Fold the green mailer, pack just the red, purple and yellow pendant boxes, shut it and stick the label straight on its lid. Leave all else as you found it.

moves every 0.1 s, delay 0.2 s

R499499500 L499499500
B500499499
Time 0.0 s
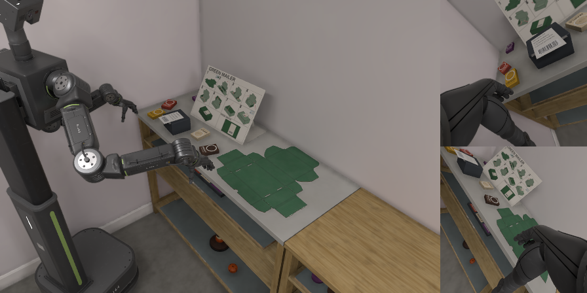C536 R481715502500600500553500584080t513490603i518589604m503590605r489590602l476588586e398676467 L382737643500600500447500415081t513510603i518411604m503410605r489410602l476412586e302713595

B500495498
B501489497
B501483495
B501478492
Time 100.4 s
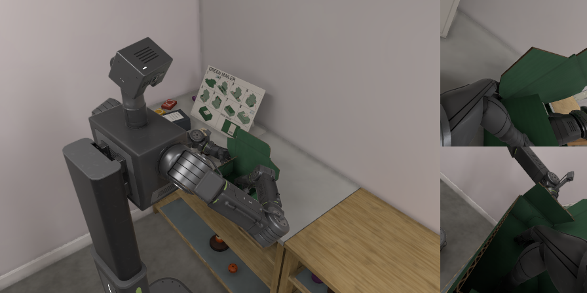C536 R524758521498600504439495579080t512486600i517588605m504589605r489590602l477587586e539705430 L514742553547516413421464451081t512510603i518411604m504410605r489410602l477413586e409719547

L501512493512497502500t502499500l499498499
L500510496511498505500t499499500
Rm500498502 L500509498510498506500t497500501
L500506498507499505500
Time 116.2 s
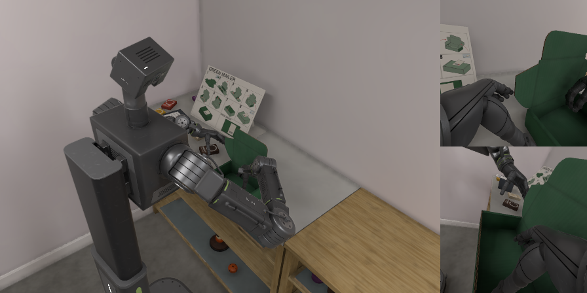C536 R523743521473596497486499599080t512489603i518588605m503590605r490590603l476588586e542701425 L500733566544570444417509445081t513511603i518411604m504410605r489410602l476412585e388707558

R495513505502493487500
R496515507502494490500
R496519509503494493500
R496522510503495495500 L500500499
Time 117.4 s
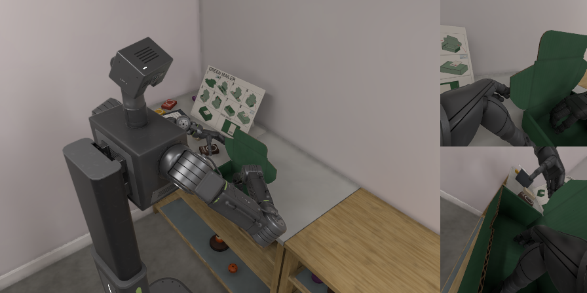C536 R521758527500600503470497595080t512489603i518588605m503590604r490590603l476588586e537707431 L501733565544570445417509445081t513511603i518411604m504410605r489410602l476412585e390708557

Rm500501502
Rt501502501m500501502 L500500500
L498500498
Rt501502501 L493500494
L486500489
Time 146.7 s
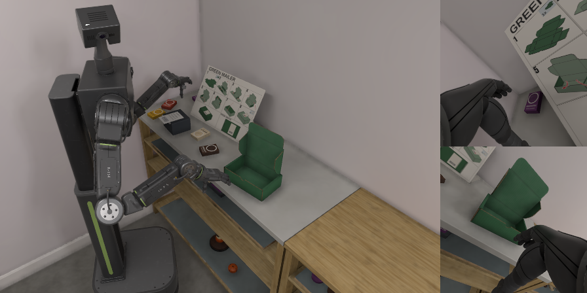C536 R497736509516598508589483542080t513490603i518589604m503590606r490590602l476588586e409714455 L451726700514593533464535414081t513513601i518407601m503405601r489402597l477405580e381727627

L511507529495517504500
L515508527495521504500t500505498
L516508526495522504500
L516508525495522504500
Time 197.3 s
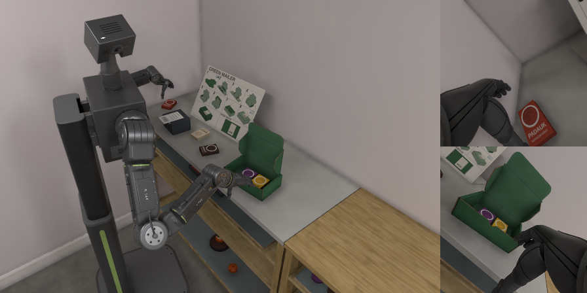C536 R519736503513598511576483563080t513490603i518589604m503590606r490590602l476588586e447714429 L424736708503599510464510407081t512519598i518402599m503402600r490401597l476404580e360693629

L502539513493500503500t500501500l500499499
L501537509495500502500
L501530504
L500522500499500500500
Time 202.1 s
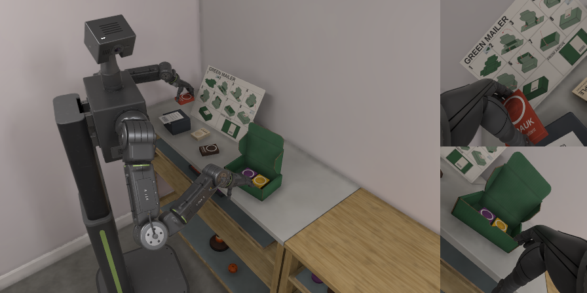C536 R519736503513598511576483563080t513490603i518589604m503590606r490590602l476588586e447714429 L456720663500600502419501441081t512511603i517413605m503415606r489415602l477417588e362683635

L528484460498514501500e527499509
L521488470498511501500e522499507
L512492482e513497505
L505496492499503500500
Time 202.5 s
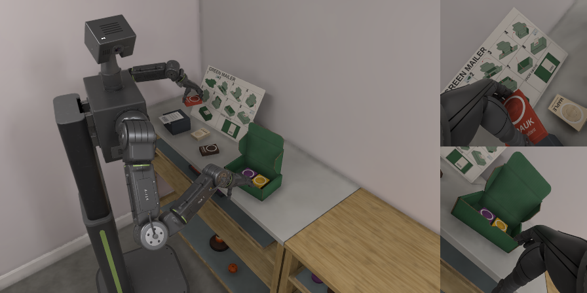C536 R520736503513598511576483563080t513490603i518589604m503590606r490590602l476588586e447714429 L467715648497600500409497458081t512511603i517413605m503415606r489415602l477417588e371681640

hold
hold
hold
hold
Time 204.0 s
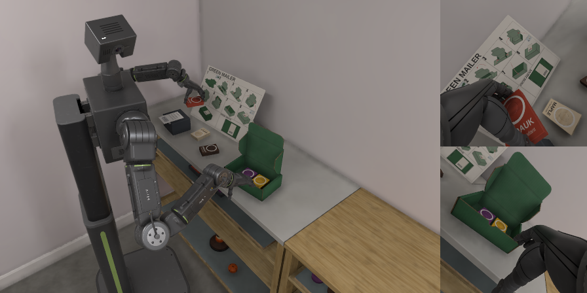C536 R521736503513598511575483564080t513490603i518589604m503590606r490590602l476588586e449714428 L468714644497600498408496460081t512511603i517413605m503415606r489415602l477417588e374680639

B497453529
B497447533
B497441537
B497437540
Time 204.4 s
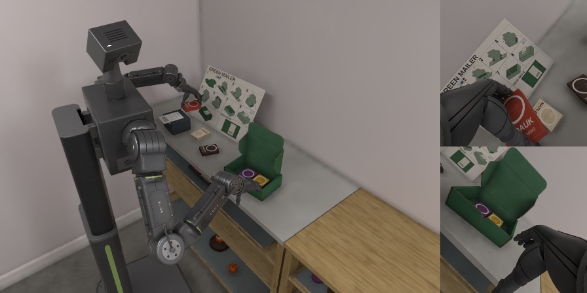C536 R528736495512598512570483569080t513490603i518589604m503590606r490590602l476588586e461714416 L465714631497600498412497453081t512511603i517412605m502414605r490415603l477417588e371680622

B497434541
B497432542
B497432542
B497433542
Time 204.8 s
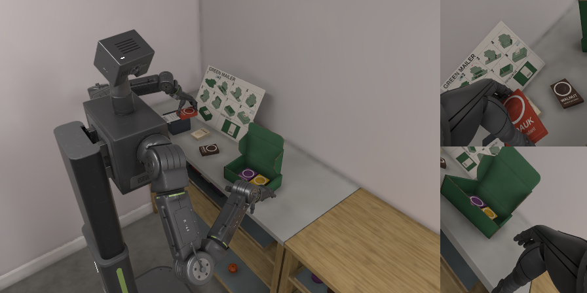C536 R541736485511598514561483577080t513490603i518589604m503590606r490590602l476588586e483714400 L461714613497600498418497443081t512511603i517412605m502414605r490415603l477417588e370680593

Lt498487502m501505500r500502500 B498436540
B498440538
B497445534
Lt499488503i500505502m500506501r501504501 B497451531
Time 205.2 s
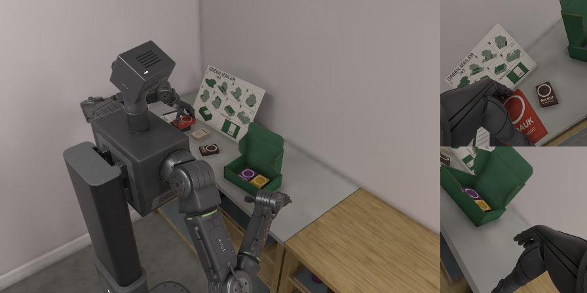C536 R555736477509598515551482584080t513490603i518589604m503590606r490590602l476588586e508714385 L461713594497600498426497433081t512510603i517412605m503414605r490414602l477417588e372680563

B498458526
B498466521
B498474516
B499484511
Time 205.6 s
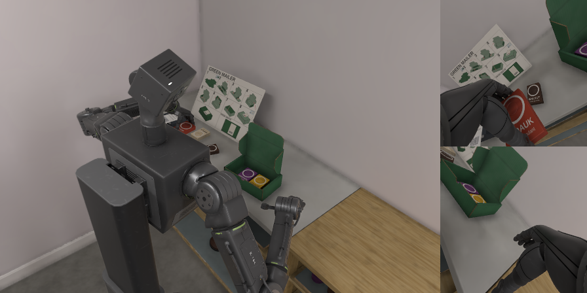C536 R566736472507598516544482588080t513490603i518589604m503590606r490590602l476588586e529714376 L462713580498600498432497427081t512511603i518413605m503414606r490414603l477417588e376680540

B500493505
hold
hold
hold
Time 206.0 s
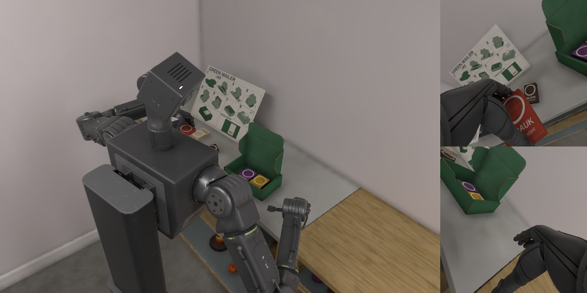C536 R569736471507598516541483589080t513490603i518589604m503590606r490590602l476588586e536714373 L462713576498600498434497425081t512511603i518413605m503414606r490414603l477417588e378680532

hold
hold
L508501493501500499500e503501502
L517505489502500498500e508505504
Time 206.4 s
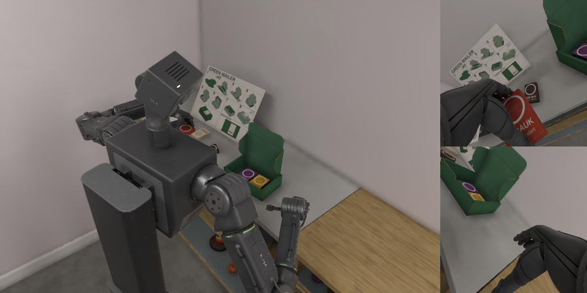C536 R569736471507598516541483589080t513490603i518589604m503590606r490590602l476588586e536714373 L461714577498600497434497425081t512511603i518413605m503414606r490414603l477417588e378680532

L530511481503501497500e517518504
L541514475504501496500e525526505
L548516470505501495500e530530505
L550516468506501495500e534533502
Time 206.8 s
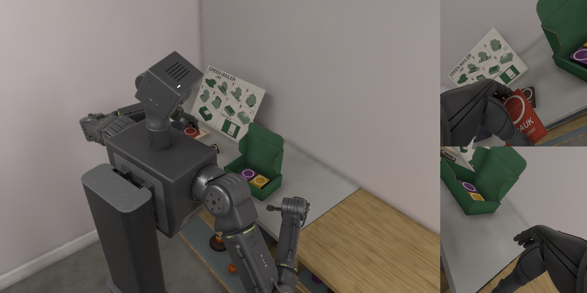C536 R569736471507598516541483589080t513490603i518589604m503590606r490590602l476588586e536714373 L469716572500600500433500425081t512511603i518413605m503414606r490414603l477417588e380682533

L549517468506502495500
L549517468506502495500t500488503i500504501r499503501
L549517468505502494500
L549517469505501494500
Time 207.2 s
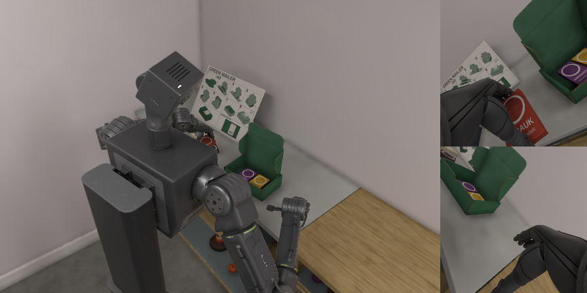C536 R569736471507598516541483589080t513490603i518589604m503590606r490590602l476588586e536714373 L487723562506600507432509427081t512511603i518413605m503414606r490414603l477417588e392694534

L549517469505501494500
L549517469506501495500
L549517469506502495500
L547517470505502495500
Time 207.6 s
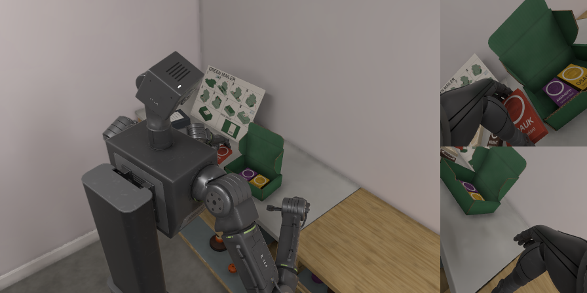C536 R569736471507598516541483589080t513490603i518589604m503590606r490590602l476588586e536714373 L505729551513598513432518429081t512511603i518413605m503414606r489414603l477417588e408707530

L539514475504501496500
L528510481503501496500r501502500
L515505489
hold
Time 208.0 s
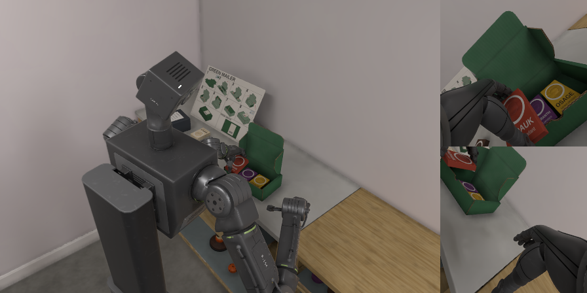C536 R569736471507598516541483589080t513490603i518589604m503590606r490590602l476588586e536714373 L521735542518597519432526431081t512511603i518413605m503414606r489414603l477417588e422715523

hold
hold
hold
hold
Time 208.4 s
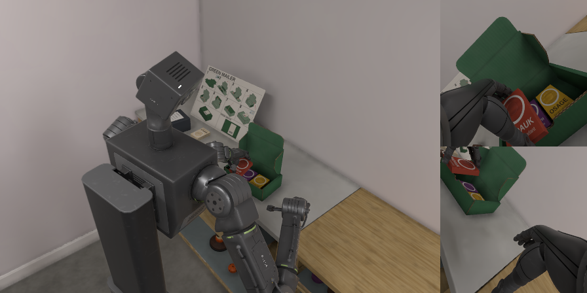C536 R569736471507598516541483589080t513490603i518589604m503590606r490590602l476588586e536714373 L524736540520596519432528432081t512511603i518413605m503414606r490414603l477417588e425717520

hold
L498500501
hold
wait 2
Lt498488502i500503501m501505500r500503501
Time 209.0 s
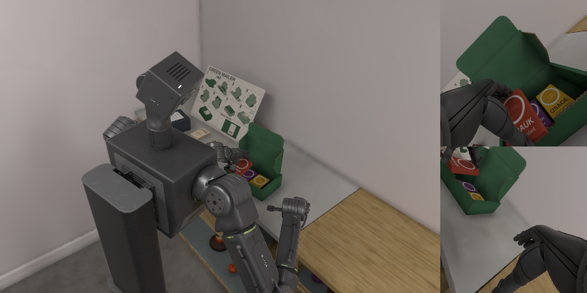C536 R569736471507598516541483589080t513490603i518589604m503590606r490590602l476588586e536714373 L524736540520596519432528432081t512511603i518413605m503414606r490414603l477417588e425717520

L499499499
L502499503499499502500
L507500508496499504500
L514501516493499507500
L519502520490499510500
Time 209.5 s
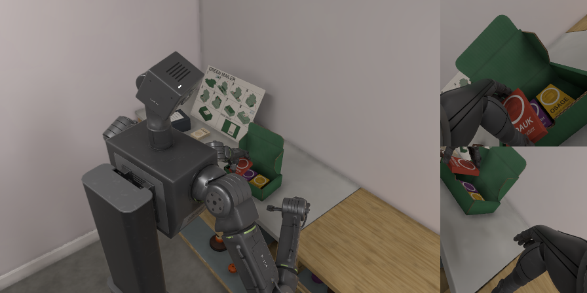C536 R569736471507598516541483589080t513490603i518589604m503590606r490590602l476588586e536714373 L524736541518597519433526431081t512510603i518412605m503414605r490414603l477417588e426717521

L518505519490499510500
L512510513491499509500t499490503i500505502m500507501
L505515507493500507500
L501519503495500505500t500485503i500509502m500511500r500503501l500501501
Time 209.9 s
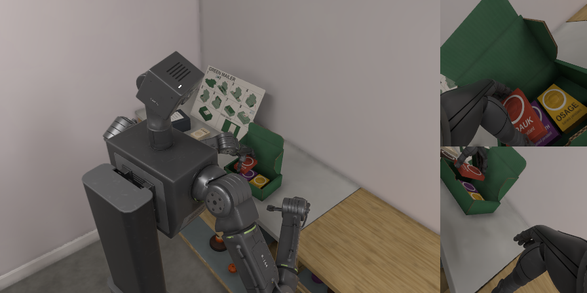C536 R569736471507598516541483589080t513490603i518589604m503590606r490590602l476588586e536714373 L530738547507600507431510428081t512510603i518412605m503414605r490414603l477417588e436713524

L500522502496500503500t500483504i500507502m500509500r500502500l500504502
L500526501
L499524500
L499518500
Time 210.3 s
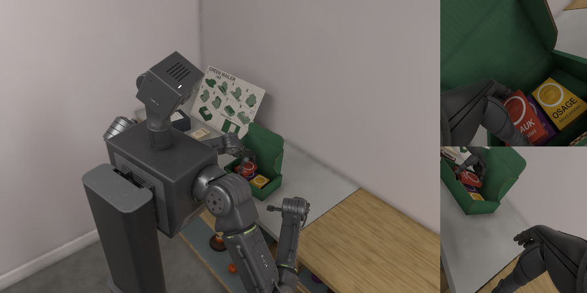C536 R569736471507598516541483589080t513490603i518589604m503590606r490590602l476588586e536714373 L531745548500600501431501428081t511512602i518415606m503416606r490415603l477419590e440713524

L499510499500500500500
hold
Lt502483504i500505501m500507500
hold
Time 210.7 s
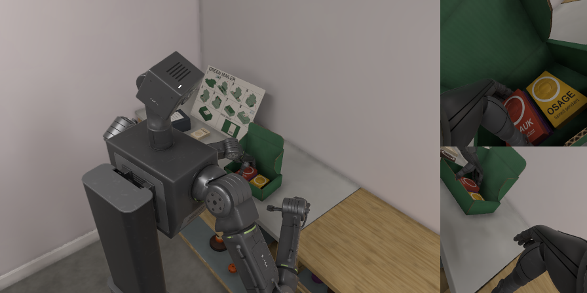C536 R569736471507598516541483589080t513490603i518589604m503590606r490590602l476588586e536714373 L531751548500600500431500428081t511513602i518414605m503416606r490415603l477421590e440714522

hold
R499500511500500505500 Lt501491503i500503501m500504500r500501500
R500500522500499510500 Lt499500500i500499500m500499500r500499500
R501500536501498516500 Lt500501500l500499500
R501500543501498520500 L499499500501500500500t500501499i500498499m500498500r500498500l500498499
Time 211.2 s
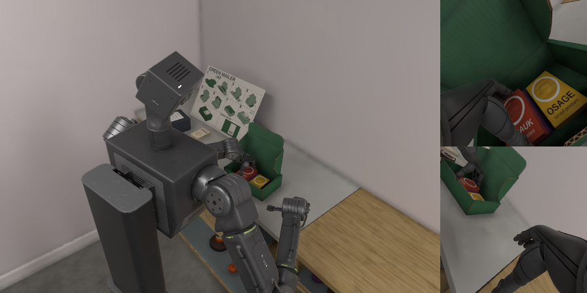C536 R569736472506599516541483589080t513490603i518589604m503590606r490590602l476588586e536714374 L531751548500600500431500428081t511513602i518414605m503416606r490415603l477421590e440714522

R500500548501498522500 L498488499503500498500t500501499i500498499m500498500r500498500l500497499
R499500550501497523500e523502553 L497476498505500495500t500502498i500497498m500497500r500497500l500496498
R499500550501497523500e524496551 L495466496509500491500t500503498i500494498m500497500r500496499
R500500549501497523500e525490549 L491465494512501488500i500494497m500495499r500495498l500496498
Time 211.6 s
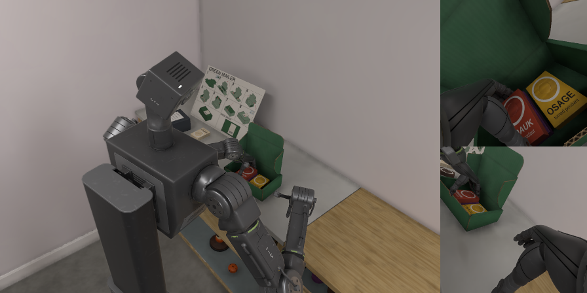C536 R569737486483597516542492590080t513490603i518589604m503590606r490590602l476588586e544717389 L531750548500600501431501428081t511515601i518413605m503414606r490413603l477420590e440714522

R500501549501498523500e521488550 L480470492512504488500t501499501m500495498r500496498l500493496
R501501550501498523500e514490553 L467478491510508490500t502497502m500496498r500497498
R500501550501499522500 L453485490507512492500i500497498r500498499l500495497
R499502550501498522500 L449488490505514494500t501497502i500503501m500504501r500503501l500501501
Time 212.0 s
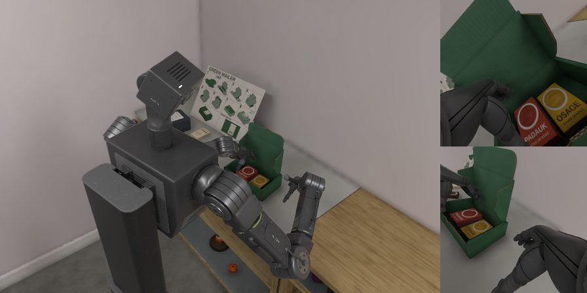C536 R568738504455588515539504592080t513490603i518589604m503590606r490590602l476588586e553714408 L529739547513598514431519430081t511518599i517410604m503409605r489408601l477415587e432715522

R494504549502499519500 L467481490506510493500t500493503i500508501m500510501r500509502l500506504
R487508547502499516500 L494471491508504490500t500487503i500512501m500512501r500511502l500510505e485496501
R481511540501500510500 L520462491511499487500t500486503i500509500m500511501r500511501l500508504
R478513531 L534457492512495485500t500491501r500511500l500507503
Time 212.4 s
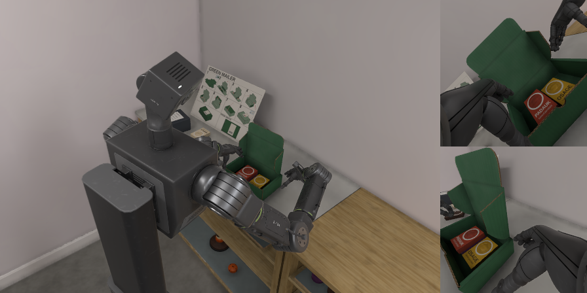C536 R567738522433572514534513593080t513490603i518589604m503590606r490590602l476588586e554711428 L514733544524595519425531442081t512513602i517415606m503411605r489410601l477413586e411713524

R483510518 L540455491512494484500t500495500i501500499m500505500r500504500l500504502
L541454491512493484500t500497500i501502500m500505500r500504500l500503501
L541454491513493484500t500497500i500502500r500503500
L541456494513493484500t500496500r500503500e547504488
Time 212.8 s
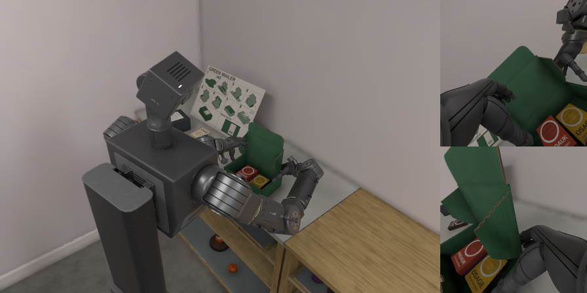C536 R561742535426566514532516593080t513490603i518589604m503590606r490590602l476588586e550708440 L524718542539586533434551445064t512500605i517424606m503422605r490423602l476423591e420716521

L541466503512495485500t500490500i500504500m500502500e542498493
L540478514510497488500t500500499i500500499m500501500
L535491523508498491500t500495500i500502500m500502500
L528499525506499494500t500503500i500498500m500499500l501501500
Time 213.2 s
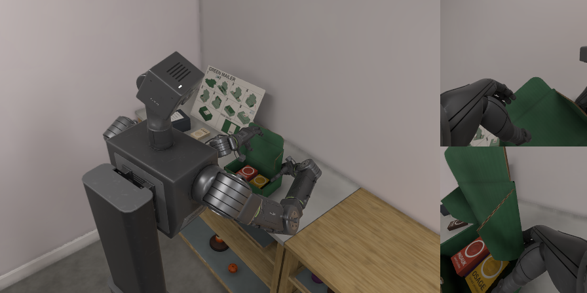C536 R560742535426566515533515593080t513490603i518589604m503590606r490590602l476588586e550709441 L540703541550571549450570449056t513495605i518427606m503426605r490426602l476424591e436718517

L516502518i500499500m500499500
L506501509m500499500l500501501
Ll500501501
hold
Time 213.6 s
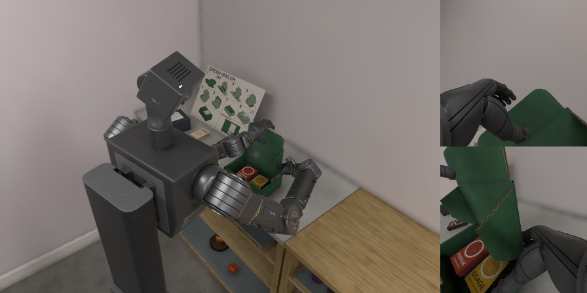C536 R560742535426566515533515593080t513490603i518589604m503590606r490590602l476588586e550709440 L551701549555563555457578454055t512494605i518427605m503426605r490426602l477425591e445716517

Ll500499500
hold
hold
R497501498500499500500 L501509502501500498500
R494503498 L503517504503501496500
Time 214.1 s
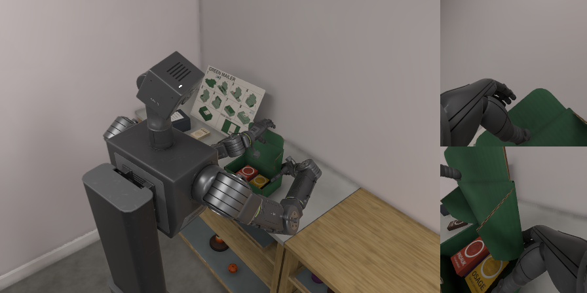C536 R560742535426566515533515593080t513490603i518589604m503590606r490590602l476588586e550709440 L552701550555562555457578455056t512495605i518427605m503426605r490426602l477425592e445716517

R494506498 L502519503506501493500
R496508499 L500513501509500490500e495507490
R498509499 L499510499511500489500
R499509499 L499508499512500489500
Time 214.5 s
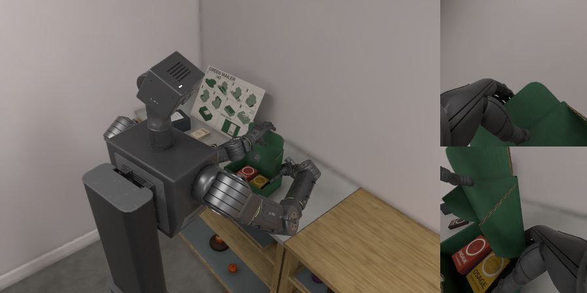C536 R559743534426566514532515593080t513490603i518589604m503590606r490590602l476588586e549709440 L553705551558558557460581458056t512495605i518427605m503426605r490426602l477424591e444718515

L499508499512500489500l500501500
L499509499511500490500
Rt494502501 L499512499509500492500l500504501
L499516499506501494500
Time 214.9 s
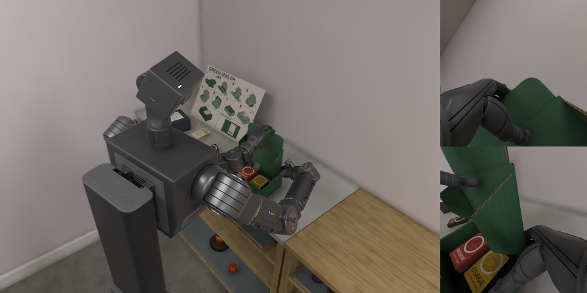C536 R559746534426566514532516593080t517488603i518589604m503590606r490590602l476588586e549709441 L553707551565541564472591470056t512495605i518426605m503426605r490426602l477421590e443720511

Rt493502501 L498520499503501496500l500507502
Rt493502500 L498524499501500497500i500506501
Rt492501500 L497529498500500498500i500510502l500512505
L497530497i500512502r500503500l500513505
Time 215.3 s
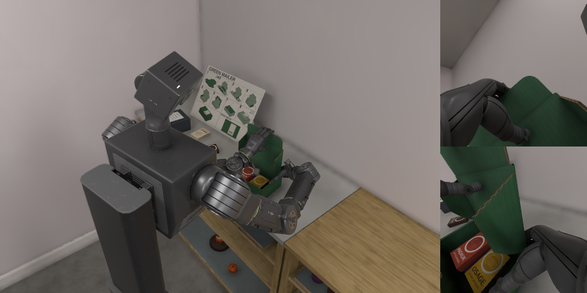C536 R559746534426566514532516594080t516489603i518589604m503590606r490590602l476588586e549709442 L552709550568528568480596480060t512495605i518419604m503426605r489424602l477416588e443720511

R498503499t492502500 L495525495i500508501l500511504
Rt490505501 L493521494i500505500l500509502
L495515496499500500500
Rt490506501i500498501 L497507498498501501500m500501500
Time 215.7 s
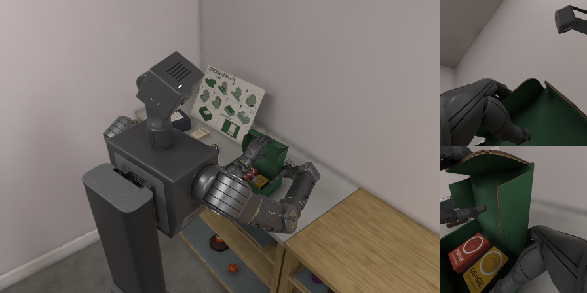C536 R559746535426566514532516593080t516486602i518590604m503590606r490590602l476588586e549709442 L551718549568527568481596481056t513495605i518427606m503426605r489426602l477426592e442721510

Rt489505501 L496494493496504503500
Rt489506501 L493482487492507505500m500502500l500497500
L490470480489511507500l500495499
Rt488507501 L489461479488513508500m500501500l500495499e476502504
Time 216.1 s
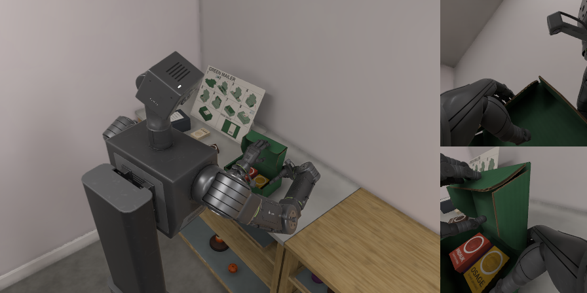C536 R559746535426566514532517593080t515487603i518589604m503590606r490590602l476588586e549709441 L549721547569528566480596479056t513495605i517427606m503426605r489426602l477432593e440721510

Rt488507501i500501500 L491451483487513510500i501502500l500496499e483491522
Rt488507501 L494447490487513512500i500498500m500499500e493477542
L501450498488512514500i500496500e504465553
Rt487507501 L508459505488512516500i500496500
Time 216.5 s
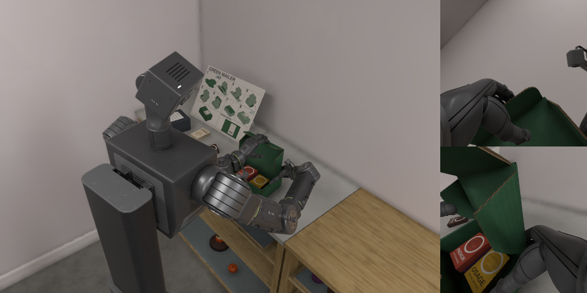C536 R559746534426566514532517593080t515488603i518588605m503590606r490590602l476588586e549709441 L546709540574544551468590469054t513495605i518431606m503427605r489426602l477427592e431722512

L515470510488511517500
Rt487508501 L519479514488510518500
Rt487509501 L524492516488509518500
L527502516489509518500
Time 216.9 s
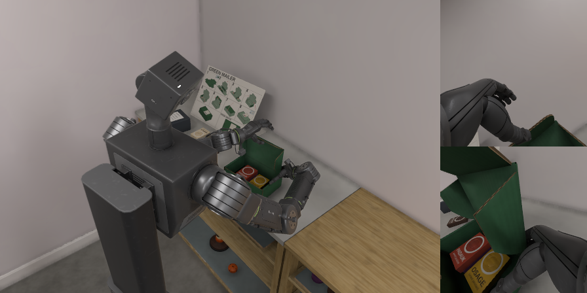C536 R559746535426566514532517593080t514488603i518588605m503590606r490590602l476588586e549709441 L548695541570564533448577463056t513495605i518427606m503426605r489426602l477424592e435708530

L527509515490508516500
Rt487510500 L524510513491507514500
Rt486510500 L515506508494504509500
L507503503
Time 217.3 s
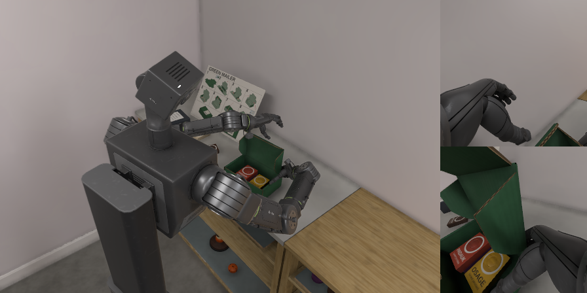C536 R559746534426566514532517593080t514488603i518588605m503590606r490590602l476588586e549709441 L557695546557581516428558461056t513495605i518427606m503426605r489426602l477424592e444694540

Rt486511501
Rt485512501
hold
Rt484512501 L500500500
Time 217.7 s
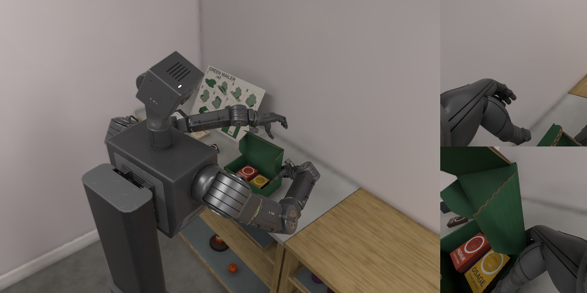C536 R559746534426566513532517593080t513488603i518588605m503590606r490590602l476588586e549709441 L561696548550586510423550461056t513495605i518427606m503426605r489426602l477424592e448689541

Rt485512501
L501500500
hold
hold
hold
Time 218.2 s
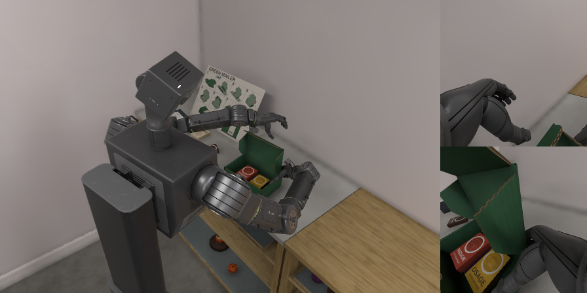C536 R559746534426566513532517593080t513489603i518588605m503590606r490590602l476588586e549709441 L561696548550586510423550461056t513495605i518427606m503426605r489426602l477424592e448689541

Rt485512501 L496503495499500501500
L492506489499500502500
L487510484498501503500
L483513480498501504500e488506501
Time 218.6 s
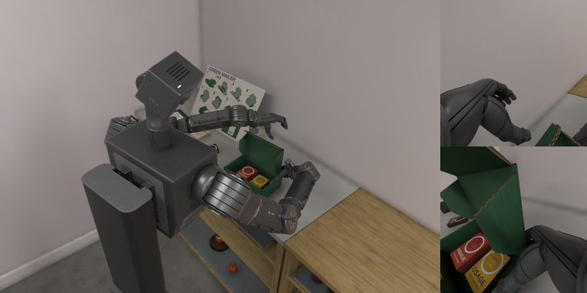C536 R559746534426566513532517593080t513489603i518588605m503590606r490590602l476588586e549709441 L560697547550586509422549461056t513495605i518427606m503426605r489426602l477424592e448689541

Rt485513500 L477518475498500505500e485508500
L473523470498500505500
L471528469498500504500
L472533469
